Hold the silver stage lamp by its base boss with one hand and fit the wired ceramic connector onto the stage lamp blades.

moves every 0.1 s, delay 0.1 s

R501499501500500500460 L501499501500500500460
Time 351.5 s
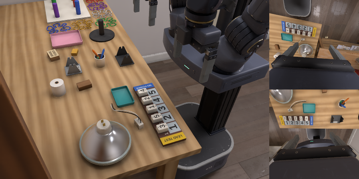C542 R508593447500600500457500591110e537522519 L537594375500600500543500410110e606524410

R497504496498498501460 L499503503499500501460
R490510487494494503460 L497509507498499503460
R484516480490491504500 L495514510498499504460
R481519475488489505460 L494516511498499505461
R480520473487488505469 L493518513497499506500
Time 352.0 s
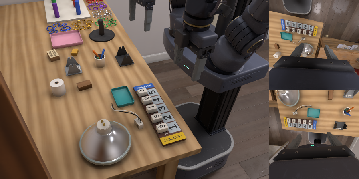C542 R502599439496599488447508584079e534523517 L535600378495600497544500410069e608524411

R480521471486488505500 L492520514496499506500
R480520472486488506500 L491521514496499506500
R479521472486487506500 L491522515497499507500
R480520472486488506500 L492522515497499507500
R480520471486488505500 L492522514496498507500
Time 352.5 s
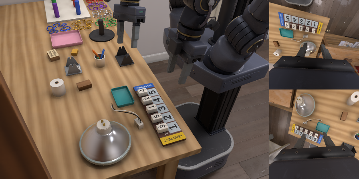C542 R491611423493593463428521566062e525527512 L530612385484598491546499411050e609524411

R480520472487488505500 L492521514496498507500
R480520472487488506500 L492521514496499507500
R480520472486487506500 L492522514496499507500
R481518472486488505500 L491522513496498507500
R482519473486488505500 L491523512496498508500
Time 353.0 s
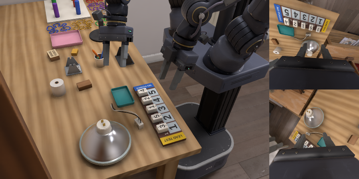C542 R481622408496581441413527542062e509538507 L525624391472594482549498413050e606524410

R484517474486487506500 L492523511496499508500
R486516477486487506500 L492521510496499508500
R487515478486488505500 L492521510496498508500
R488514479486488505500 L492523510496498507500
R490513481486488505500 L491524508497499505500
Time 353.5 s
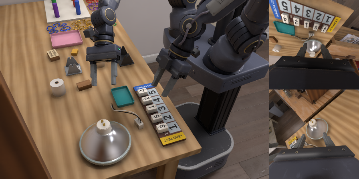C542 R474631394505564423404525514062e488559508 L520637396460588475551498414050e594525408

R491514481486488506500 L492524506498499504500
R491517478486488506500 L493525504498499504500
R493518479486488505500 L492525501498499504500
R497515483487488505500 L492524498498499505500
R501513486487488505500 L493523497498499505500
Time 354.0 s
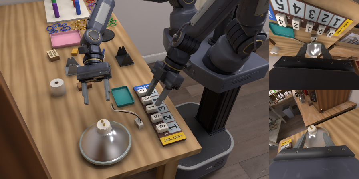C542 R470639384517547413402517490062e477585509 L516649398455585471552499415050e579529405

R505511489486488505500 L494520497498499505500
R506510492487488505500 L495516497498499504500
R506509493488489505500 L496514498498500503500
R505507494490491504500 L496511498499500502500
R504505496493494503500 L497508498499500502500
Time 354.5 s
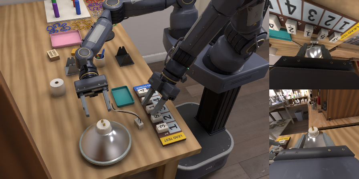C542 R472645379533528410406504467062e476612505 L513659396450581468553499415050e567539395

R503502498496496502500 L499505500
R502500500
R501499501499500500500
R501499501
L500499500
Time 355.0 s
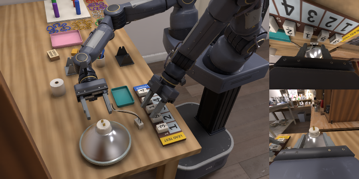C542 R472646378537524410407500462062e478618503 L512661395449580467553500415050e565543392

hold
hold
R501498502
hold
hold
hold
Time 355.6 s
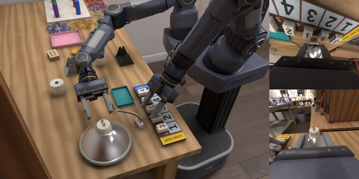C542 R472646378536524410407500462062e478617503 L512661395449580467553499415050e565542392

R505501492 L496508497
R509503483 L490517494501500499500e484514495
R510505478 L488521492
R509505481 L488519493501500499500
R507504487500500500500 L491515495
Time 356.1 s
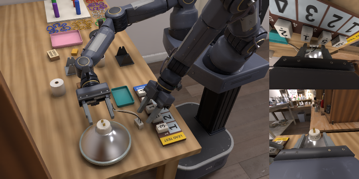C542 R475648372537524410407500462062e480619497 L508667393450580468553500415050e560547390

R504502493 L494510497
L497505499
hold
hold
hold
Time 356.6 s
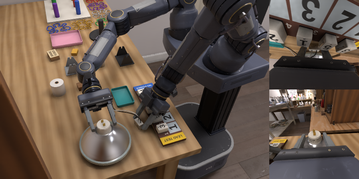C542 R477649368537524410407500462062e483619493 L505672391450581469554500416050e556552388

hold
hold
L501498501
hold
R501499501
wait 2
R501499501500500500460 L501499501500500500460
R501499501500500500460 L501499501500500500460
R501499501500500500460 L500499501500500500460
hold
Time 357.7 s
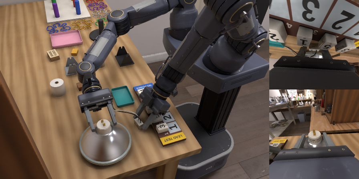C542 R477649368537524410407500462057e483619493 L505672391451581469554500416050e556552388

R501499501500500500460 L501499501500500500460
R501499501500500500490 L501499501500500500490
R501499501500500500490 L501496501500500500490
R501499501500500500490 L500489501499500500490
L500479501498500503500
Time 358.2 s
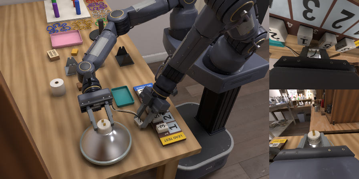C542 R477649368537524410407500462044e483619493 L505670391451581468554500416037e557550389

L499469501497501509500
L498459499494504512500e529485495
L496453499490508511500e532481500
L494451497487510509500e530479507
L491453495486511509500e527480511
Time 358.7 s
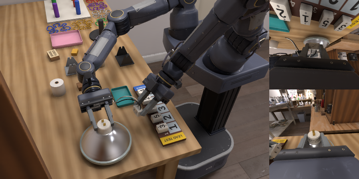C542 R477649368537524410407500462044e483619493 L504651390436569465547498412037e569543389

L489459494486511506500
L489470494486511499500
L492481495483514493500
L496491498477519489500
L500498500470524485500
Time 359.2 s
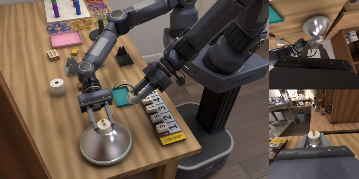C542 R477649368537524410407500462044e483620493 L499635387428559463524472407037e580534396

L501499501463529482500
L501499501460532481500e490494515
L501499501460532481500
L500499501460532480500e495498507
L501499501459532480500e498500502
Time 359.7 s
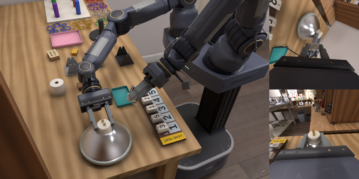C542 R477649368537524410407500462044e483619493 L499635387428558463462422451037e576531403

L501499500459532480500e499501500
L501499501459533480500e499501500
L500499501461531481500e499501500
L501499501464529482500e499501499
L496498498470524485500e498501498
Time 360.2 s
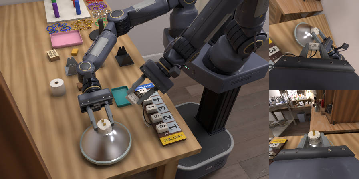C542 R477649368537524410407500462044e483620493 L499635387428559463431440539037e576531403

L488497491478517490500e496503496
L479497485484513492500e493506492
L472498479485512493500e490509489
L468498477486512493500e487512488
L467500476486512493500e485514487
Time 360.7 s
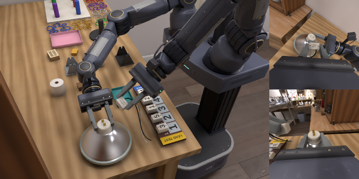C542 R477649368537524410407500462044e483619493 L489635379428559463440473575037e574533400

L470500478486511494500e485513488
L477502483487510494500e486513490
L485503489490508495500e490510493
L492504495493505497500e493508494
L497504498496503499500e495507494
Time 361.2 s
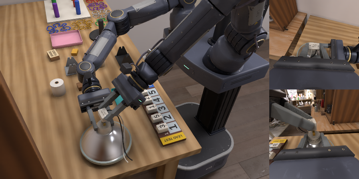C542 R477649368537524410407500462044e483619493 L476636369428559463453497588037e567539395

L500503500e498505494
L500501501e499504495
L501500501e499502497
Le499501499
hold
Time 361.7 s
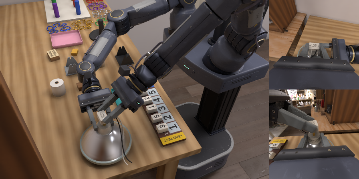C542 R477649368537524410407500462044e483619493 L476638369428558463454499589037e566541392

hold
L501501501498500498500
L501504501497499497500
L501505501
L501505501
L501505500
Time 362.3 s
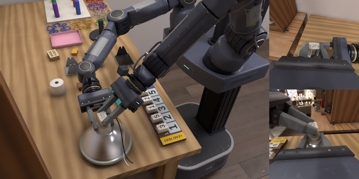C542 R477649368537524410407500462044e483619493 L476639369430559461453503588037e564541394

L501505501
L501503501
hold
hold
L500506501501500499500
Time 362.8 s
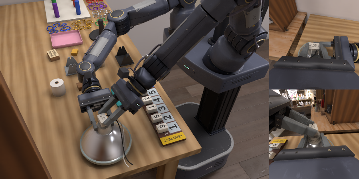C542 R477649368537524410407500462044e483619493 L476641369429559461453503588037e564543393

L500510500501500498500
L499512500
L499514500501500498500e493510493
L498515499e494512491
L498516499502499497500e494512492
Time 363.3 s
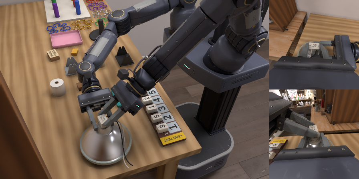C542 R477649368537524410407500462044e483619492 L476642369430559461454503589037e563544392

L498513499e494509495
Le492507498
L499510500501500498500
L499506500
L500503501500500499500
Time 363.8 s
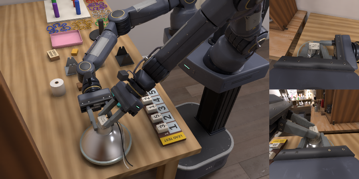C542 R477649368537524410407500462044e483620492 L476643369430560461453503588037e563545390

L501500501500500500500
L501498501
L501497501
hold
hold
R501499501500500500518 L501497502499500500511
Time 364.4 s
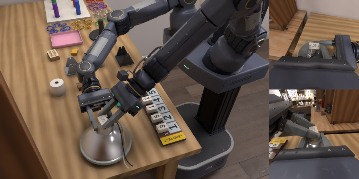C542 R477649368537524410407500462044e483619493 L476643369430560461453502588037e564545390

hold
hold
hold
hold
hold
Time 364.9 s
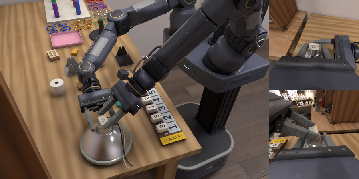C542 R477649368537524410407500462062e483619493 L476642369430560461453503588048e564544391

R500499502 L503499502
R499498504 L508494504
R498496509 L513489507
R496492514 L517485510
R493488521 L521482512
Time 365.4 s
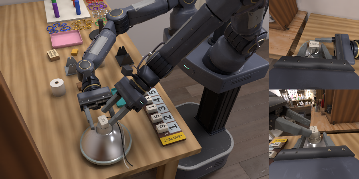C542 R476648370537524410407500462062e482619494 L480639371430560461453503588048e567542392

R490485529 L524480513
R486483538 L523481513
R483483545 L520483512
R482484547 L516486510
R483485546 L513489507
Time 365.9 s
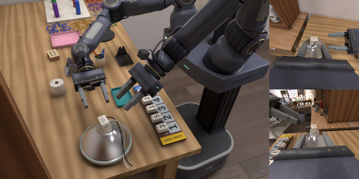C542 R469640388536524410407500463062e475613511 L491630377430560461453503588048e579533397

R485487540 L508493505
R490491529 L504497503
R494494518
hold
hold
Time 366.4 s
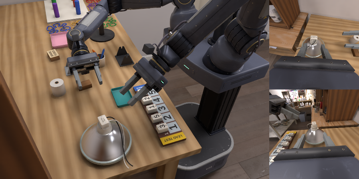C542 R462636404537524410407500462062e473609527 L493628379430560461453503588048e583531400

hold
hold
hold
hold
hold
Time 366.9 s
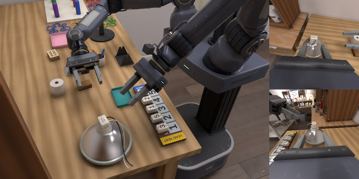C542 R462636404537524410407500462062e473609527 L493628379430560461453503588048e583531400

hold
R500499501
hold
hold
hold
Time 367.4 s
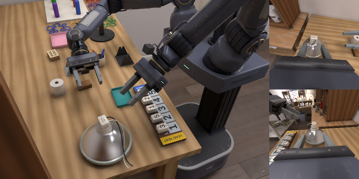C542 R462636404537524410407500462062e473609527 L493628379430560461453503588048e583531400

done
